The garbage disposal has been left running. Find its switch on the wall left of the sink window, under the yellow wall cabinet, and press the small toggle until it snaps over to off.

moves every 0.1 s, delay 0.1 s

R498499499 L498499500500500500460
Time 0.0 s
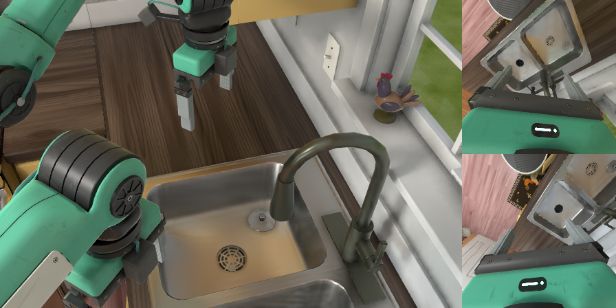C547 R474636321499600500550500586110e419597248 L495632405500600500550500587110e449582486

L501504504501499498460
L506512511502496494460
L513522521503493490460
L518530531505491486460
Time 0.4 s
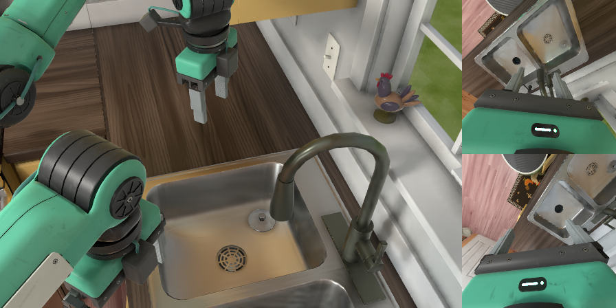C547 R474636321499600500550500586110e419597248 L497636408505600502546496588051e449584488

L520534537505491484460
L520534538505491483500e486532520
R498499500 L520532538505491483500e477509515
L520529540505490482500
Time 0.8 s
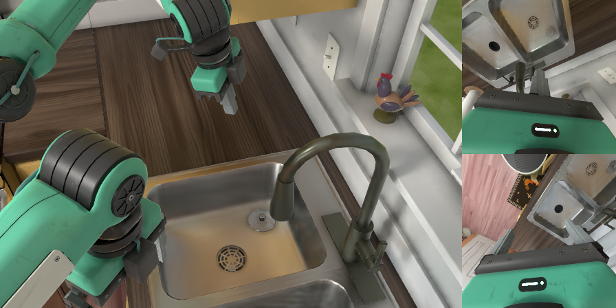C547 R475636322499600500550500586110e419597248 L506650423526596510532482593000e445598496

L520528542504491482500
L520527544503491482500
L520525546503492481500
L520524548502492481500
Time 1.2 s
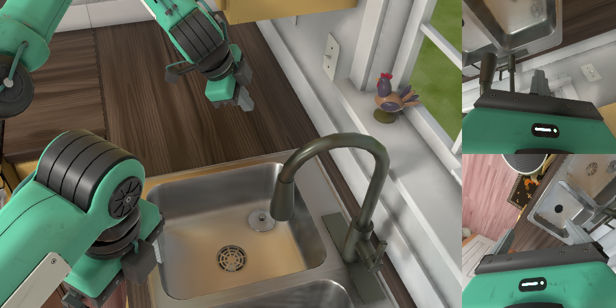C547 R474636321499600500550500586110e419597248 L515662440547586519513472595000e433593499

L519522549501493481500
L518519550501493481500
L518516550501493481500
L518515551500494481500
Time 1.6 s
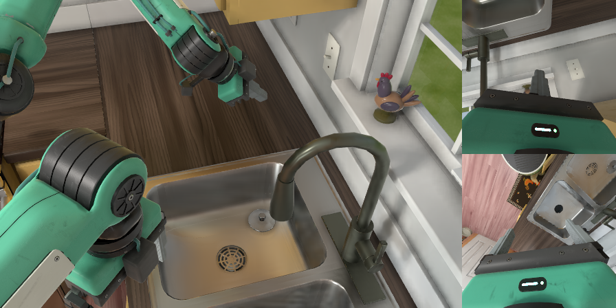C547 R474636321499600500550500586110e420597248 L524671460566571526496470595000e426590500

L519513553499495480500
L519510554498495480500
L519507554497495481500
L520504554497495481500
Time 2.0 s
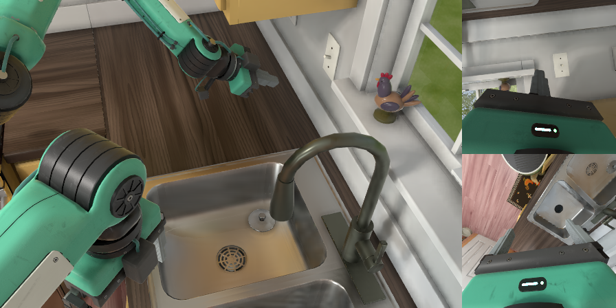C547 R474636321499600500550500586110e420597248 L533677481581551530481476595000e422596504

L521502553497496481500
L523500552496497481500
L525498547495497482500
L526496540495496484500
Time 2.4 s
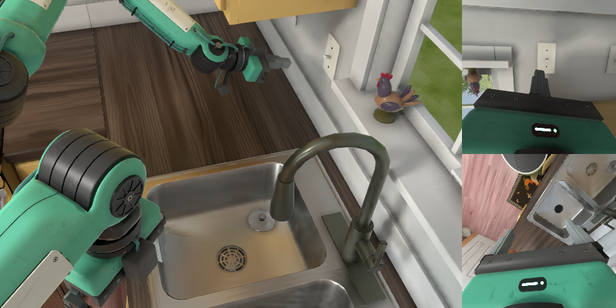C547 R474636321499600500550500586110e419597248 L543678503590530532471488595000e420608507

L523495529495496488500
L519496519496497492500
L511496510497498495500
hold
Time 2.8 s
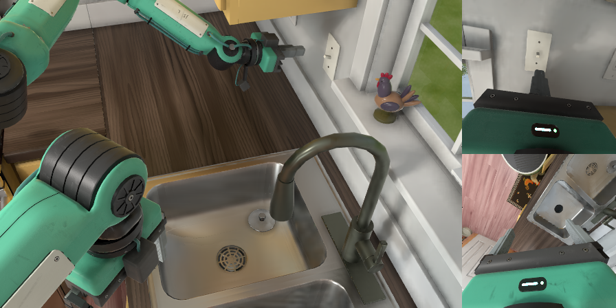C547 R474636321499600500550500586110e419597248 L553678514592518534465499594000e424617508

hold
L498498500
hold
L504500501501500498500
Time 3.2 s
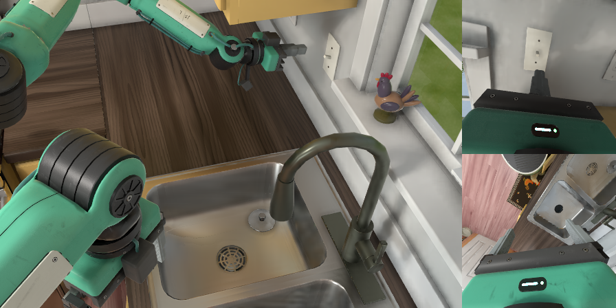C547 R474636321499600500550500586110e419597248 L554677514592517535465500594000e424618508

L513501503503500494500
L521502505503501491500
L527503506504501490500
L526502506503500491500
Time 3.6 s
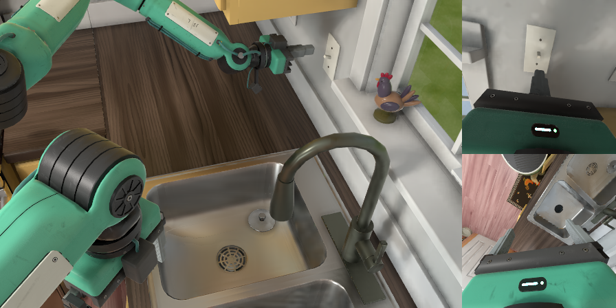C547 R474636321499600500550500586110e419597248 L560678516594508534466500594000e430621507

L523500505502500494500
L515501504501500497500
L508503502
L503506501
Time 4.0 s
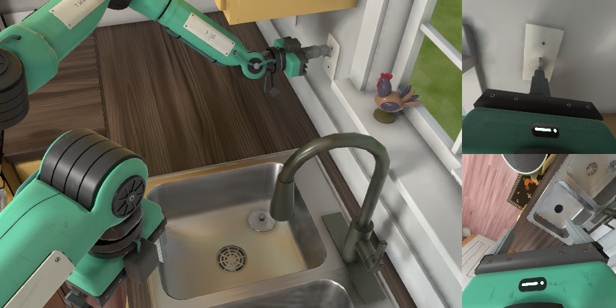C547 R474636321499600500550500586110e419597248 L570680518594500534466500594000e440626503

L500507501
L499509499
L498509499
L499508499
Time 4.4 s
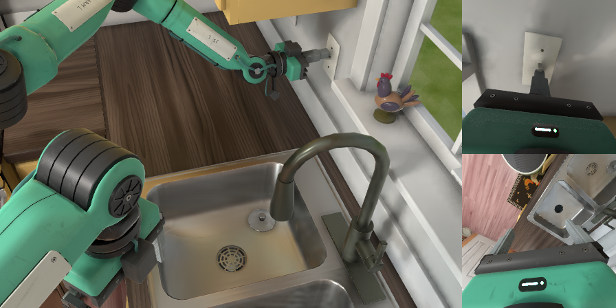C547 R474636321499600500550500586110e419597248 L570683518594500534466500594000e443627502

L499506500
L499504499
hold
hold
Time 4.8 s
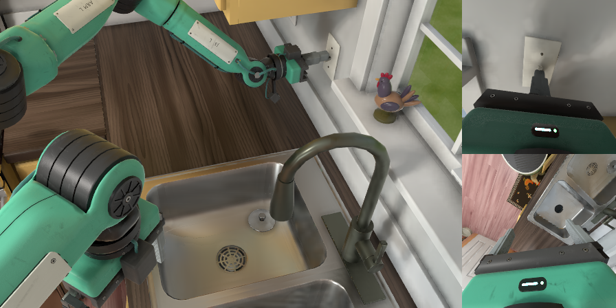C547 R474636321499600500550500586110e419597248 L570684518594499535465500594000e445627501

hold
L498504499
L495500498
L490495497500500502540
L478493494500500501540
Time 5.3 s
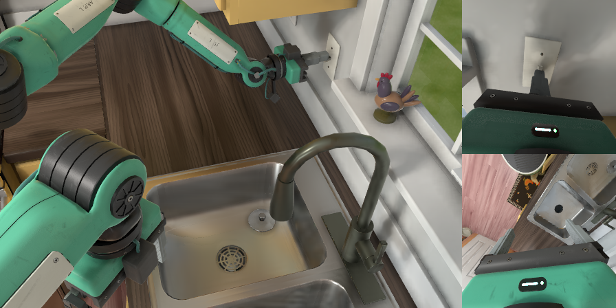C547 R475636321499600500550500586110e420597248 L569684518594499534466500594000e445627502

L465491492500500500540
L455492489500500500540
L451494487500500500540
L451496487500501500540e468490508
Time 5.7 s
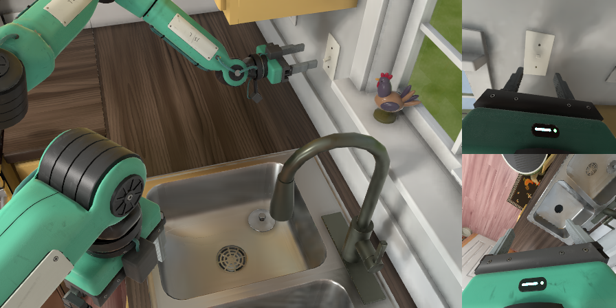C547 R474636321499600500550500586110e419597248 L555682515594500535465500594076e434623506

L455498488500501500526e468492507
L464499491e475494505
L473498493e486493502
L484499496e493497501
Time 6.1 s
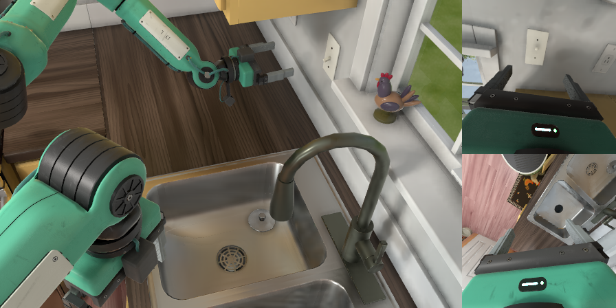C547 R474636321499600500550500586110e419597248 L538681510594500534466500594110e421619509

Le499500500
hold
hold
hold
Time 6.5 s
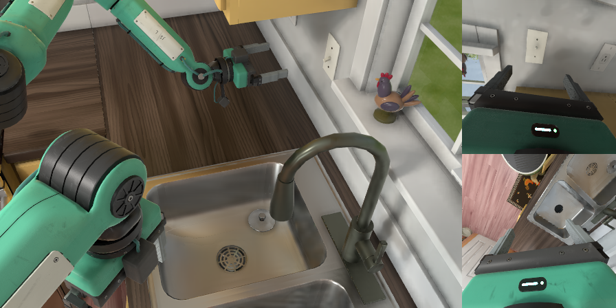C547 R474636321499600500550500586110e420597248 L536682510594500534466500594110e418618509

hold
L497498499
L497497499
L497497499
hold
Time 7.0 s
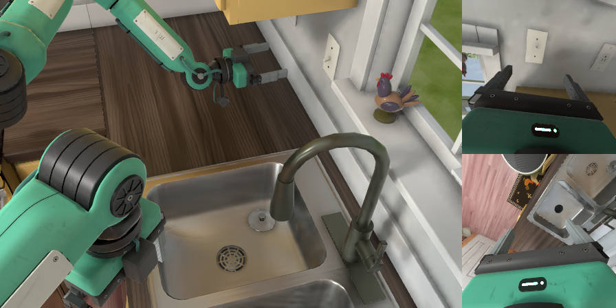C547 R474636321499600500550500586110e419597248 L536681510594500534466500594110e418618509

hold
hold
hold
hold
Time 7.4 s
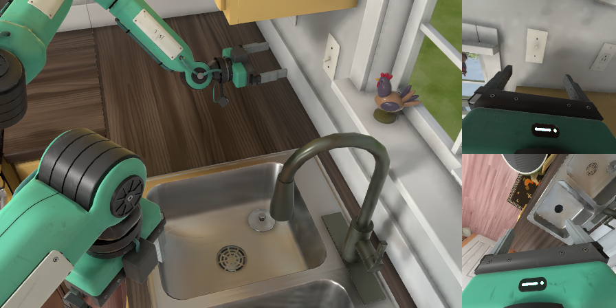C547 R474636321499600500550500586110e419597248 L536681510594500534466500594110e418617509

hold
hold
hold
hold
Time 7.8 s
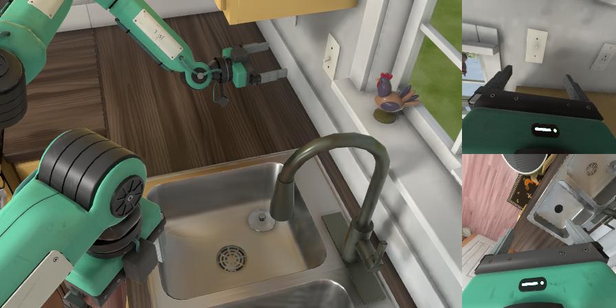C547 R474636321499600500550500586110e419597248 L536681510594500534466500594110e418617509

hold
hold
hold
hold
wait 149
done
